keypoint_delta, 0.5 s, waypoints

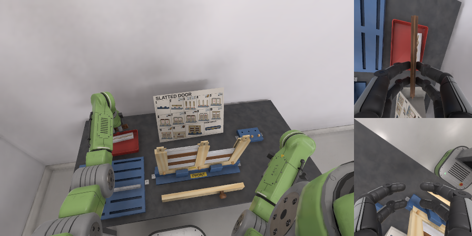R 419 724 256, 12 99 -4, -72 6 -69, 25, tips 18 -20 131, 18 20 131, -18 20 130, -18 -20 131. L -311 724 506, -8 98 21, -29 -22 93, 4, tips 18 10 146, 18 -10 146, -18 -10 146, -18 10 146. Base. Head -9 52. Camera 1642, 0 79 62, 100 0 0

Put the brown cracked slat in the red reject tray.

R503500498495501496502500503t500500499i500500500m500499500r500500500 L509610480483487524483491535t500485493i500521490m500522489r500479489
